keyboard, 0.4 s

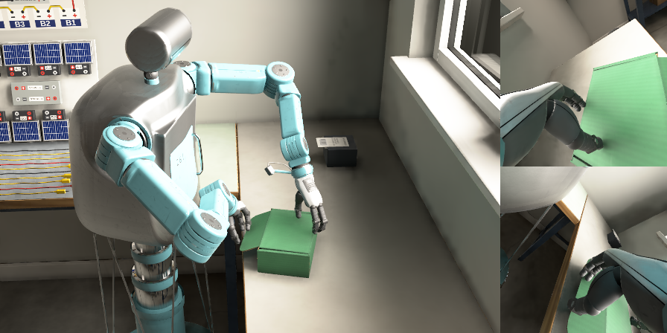R -48 1031 1470, 22 97 -4, 29 -3 96, 49, tips 15 15 124, 21 79 125, 4 79 125. L 148 1005 1486, -4 100 7, -55 -8 83, 67, tips 15 -6 125, 20 -88 125, 4 -88 125. Base. Camera 1898, -1 48 88, 100 2 0

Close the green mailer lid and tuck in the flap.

R> d1 f25 L> r1 z10 thumb 0 2 0 index 0 -4 0 middle 0 -2 0
